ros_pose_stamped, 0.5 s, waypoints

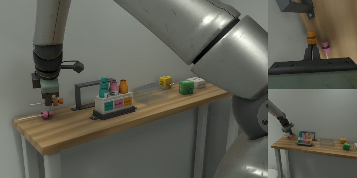R 727 36 48, 48 -14 -86, -83 25 -50, 2. Camera -118 373 343, 75 -61 -28, -63 -78 1
pose: {position: {x: 0.7265, y: 0.0364, z: 0.0483}, orientation: {x: -0.575, y: 0.775, z: -0.209, w: 0.157}}
gripper: {position: 0.0024}

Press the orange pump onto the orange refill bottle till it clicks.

pose: {position: {x: 0.6139, y: 0.0812, z: 0.0552}, orientation: {x: -0.592, y: 0.802, z: -0.062, w: 0.048}}
gripper: {position: 0.0000}
